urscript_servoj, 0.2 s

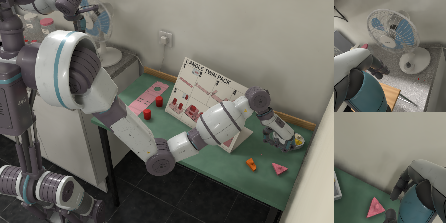R joints 19 25 63 98 -21 -97 42, 243 -904 924, 1 0 -100, -40 -92 0, 9, tips 24 37 133, 26 79 135, 9 54 93. L joints 109 29 -87 132 68 -115 125, 503 10 1186, 0 0 -100, -88 -48 0, 119, tips 21 14 152, 30 -130 154, 6 -130 154. Torso joints 540. Base. Camera -720 -657 1911, 73 16 -66, 21 -98 -1
servoj([0.3365, 0.4377, 1.0987, 1.7092, -0.3718, -1.6927, 0.7342]) # right
rq_move(236) # right
set_thumb([0.024, 0.037, 0.133]) # right
set_index([0.026, 0.079, 0.135]) # right
set_middle([0.009, 0.054, 0.093]) # right
servoj([1.8965, 0.5026, -1.5129, 2.3124, 1.1892, -2.0072, 2.1885]) # left
rq_move(0) # left
set_thumb([0.021, 0.014, 0.152]) # left
set_index([0.030, -0.130, 0.154]) # left
set_middle([0.006, -0.130, 0.154]) # left
set_torso([0.540])
set_base([0.000, 0.000, 0.0000])

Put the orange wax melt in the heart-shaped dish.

servoj([0.3671, 0.4064, 1.0970, 1.6880, -0.4897, -1.7355, 0.8667]) # right
rq_move(234) # right
set_middle([0.008, 0.054, 0.093]) # right
set_base([0.000, 0.000, 0.0001])
